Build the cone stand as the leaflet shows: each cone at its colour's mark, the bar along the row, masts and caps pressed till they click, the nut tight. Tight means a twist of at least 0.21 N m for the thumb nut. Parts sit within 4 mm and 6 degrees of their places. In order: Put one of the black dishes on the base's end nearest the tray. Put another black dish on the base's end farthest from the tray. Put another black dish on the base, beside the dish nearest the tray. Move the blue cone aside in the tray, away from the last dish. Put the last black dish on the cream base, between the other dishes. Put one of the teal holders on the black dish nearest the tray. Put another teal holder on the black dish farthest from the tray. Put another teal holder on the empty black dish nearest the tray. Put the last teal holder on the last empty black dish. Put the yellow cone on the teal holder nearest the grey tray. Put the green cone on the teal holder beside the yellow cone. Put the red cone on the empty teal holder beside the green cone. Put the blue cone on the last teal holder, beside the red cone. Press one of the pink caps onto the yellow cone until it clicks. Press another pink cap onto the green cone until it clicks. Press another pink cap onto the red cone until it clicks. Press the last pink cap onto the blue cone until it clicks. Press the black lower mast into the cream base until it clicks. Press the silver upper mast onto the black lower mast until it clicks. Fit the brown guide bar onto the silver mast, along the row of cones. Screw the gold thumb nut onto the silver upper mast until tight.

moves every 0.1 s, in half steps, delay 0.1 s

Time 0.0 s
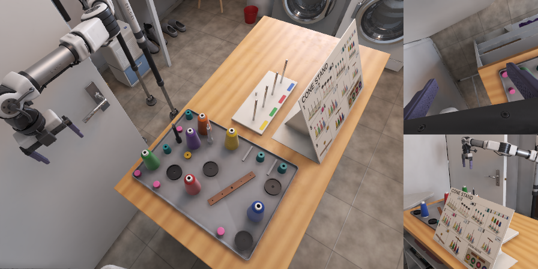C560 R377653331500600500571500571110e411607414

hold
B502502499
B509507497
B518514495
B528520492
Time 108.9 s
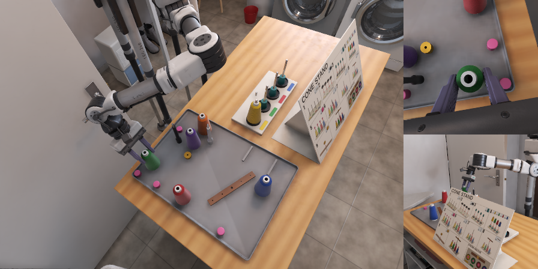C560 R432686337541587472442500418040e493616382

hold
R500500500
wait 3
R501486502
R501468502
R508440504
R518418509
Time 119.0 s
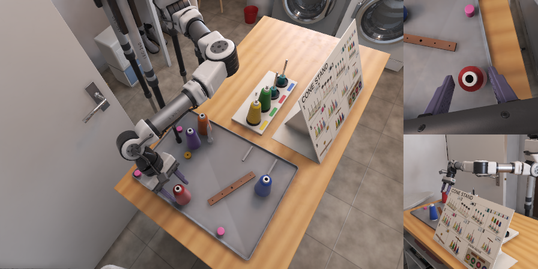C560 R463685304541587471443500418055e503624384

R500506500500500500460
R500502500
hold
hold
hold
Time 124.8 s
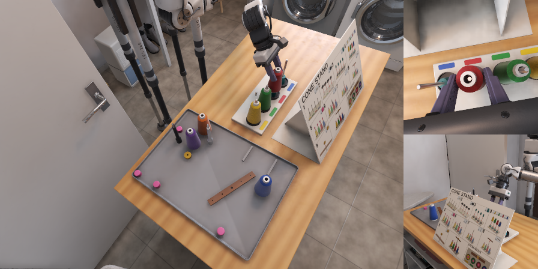C560 R554674408541586471443500418041e537641514

R500530500
R500526500
R500520500500500500510
R498512501500500500509
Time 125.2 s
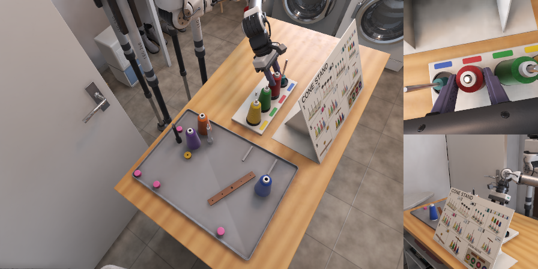C560 R554680408541586471443499418041e536644514

hold
hold
R500500500
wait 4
R500486500
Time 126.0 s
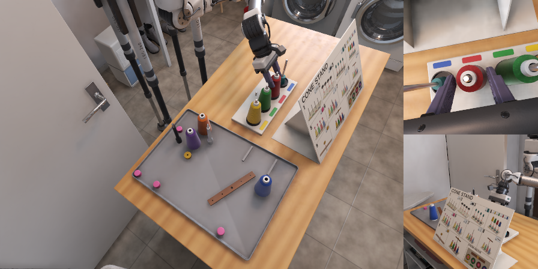C560 R554681408541586471443499418050e536645514

R500470500
R500446497
R498430491
R493426472500502500500
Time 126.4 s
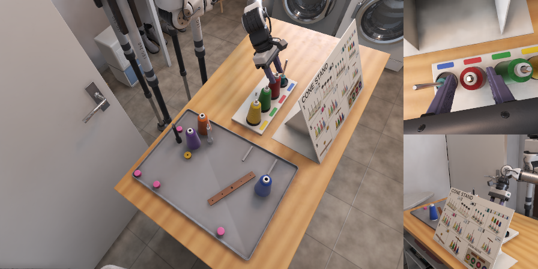C560 R554673408541586471443499418050e537642514

R489434452
R484444425500502500500
R479452406500502500500
R476462395500502500500
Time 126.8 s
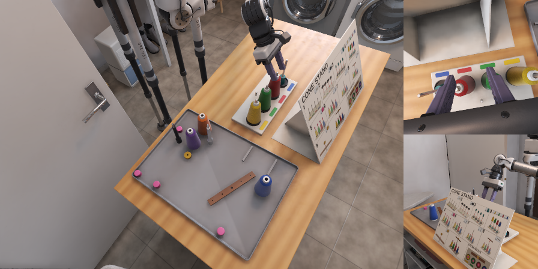C560 R552661399541586470442499419050e543632503

R475470391500502500503
R473478390500504500500
R473484390
R475490388499504498500
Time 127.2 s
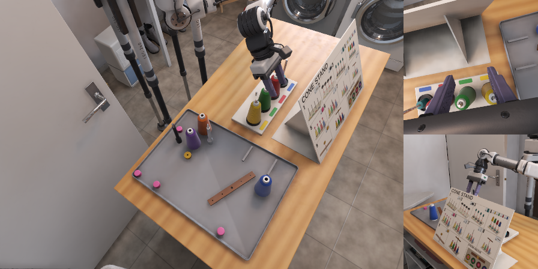C560 R546654374539587470440500420053e550624478

R475494388
R475498388
R475502388500502500500
R474506387500504500503
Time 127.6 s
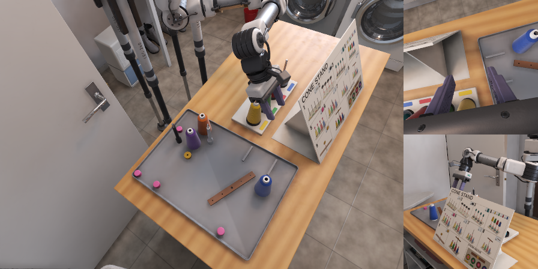C560 R541653354539587470439500421053e550619454

R475512388
R475518388497504500500
R476526390497504500500
R477536397
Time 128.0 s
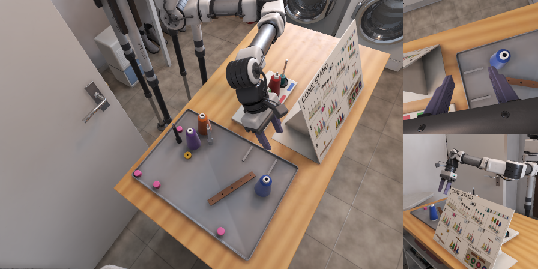C560 R535656327538587469437500422056e545619432

R479544406499504498500
R485554429
R492560452
R498554476
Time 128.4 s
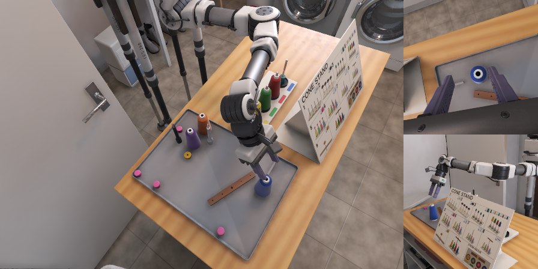C560 R531666310538587468436500424056e537622416

R501540492
R500522500e503522500
Re502512499
hold
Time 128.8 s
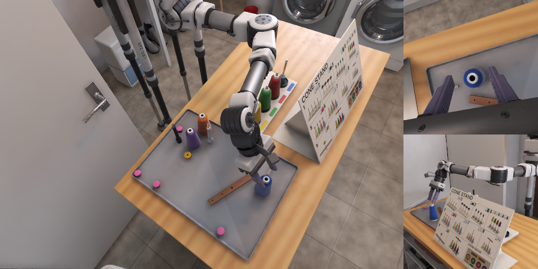C560 R531672308538587468435500424056e536627413

hold
R500508500
R500518500
R500534500
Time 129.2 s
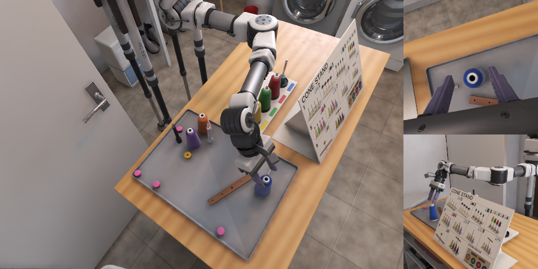C560 R531674308538587467435500424056e536628413

R500544500
R500548500
R500544500
R501532502
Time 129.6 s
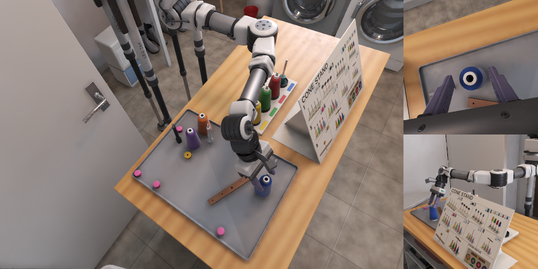C560 R531681308538587468435500424056e536632413

R500520500500500500460
R500510500498500501460
R500506500500500500460
hold
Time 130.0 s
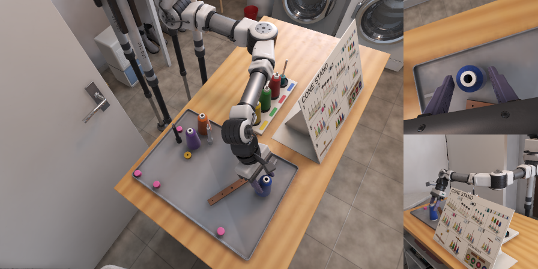C560 R531686308538587467435499424056e536634414

R500500500500500500460
R500500500500500500460
hold
hold
hold
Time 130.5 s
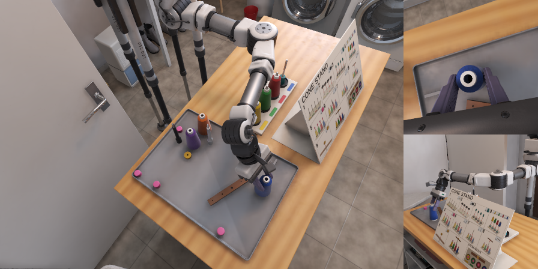C560 R531686308538587467435500424040e536635414

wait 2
R500486500
R500468500
R500440500
R500416500
R500396500
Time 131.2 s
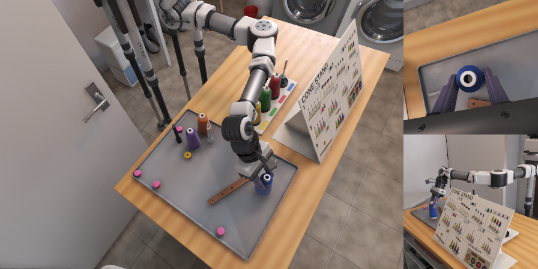C560 R531680308538587467435500424040e536632414

R500388500
R498386501
R499388506
R505390519
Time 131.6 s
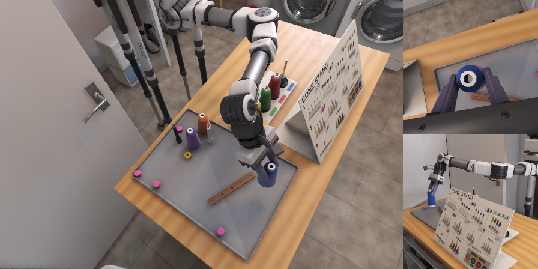C560 R531661308538587468435500424040e535620413

R512394534
R518402553
R521412566
R524422579
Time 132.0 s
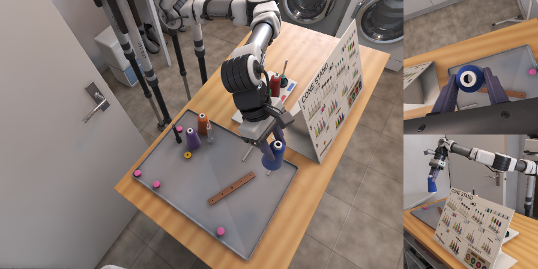C560 R533636315538586467435500424040e535609418

R526432588
R528442594e527484576
R531450597
R532460601
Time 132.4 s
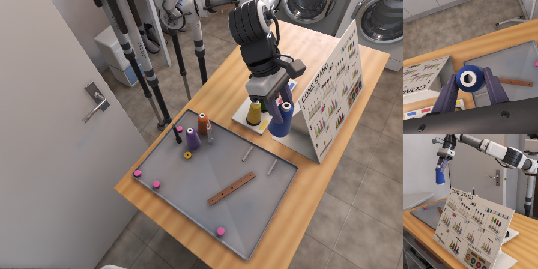C560 R538622332538586467435500424040e540603432

R532466604
R531472607
R534478607
R535486608e510502603
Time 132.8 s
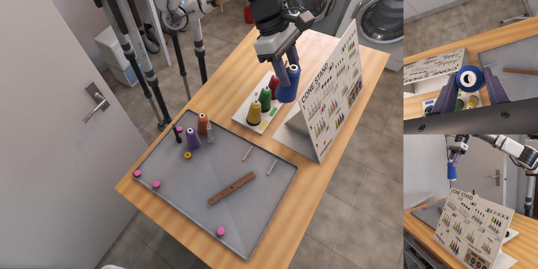C560 R544614351538586467435500424040e545602451

R534492610e501494614
R534498610
R534504610e489508615
R535512608e481510618
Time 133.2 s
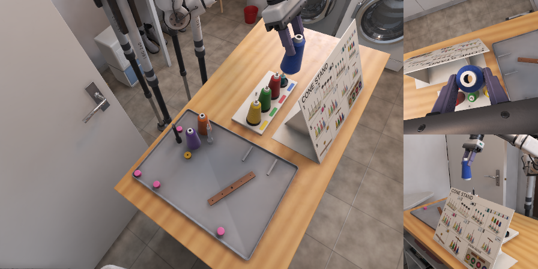C560 R551611376539586467435500424040e546603473

R533518608e478522612
R530526605e479538603
R530536602e466530609
R531550597e460536606
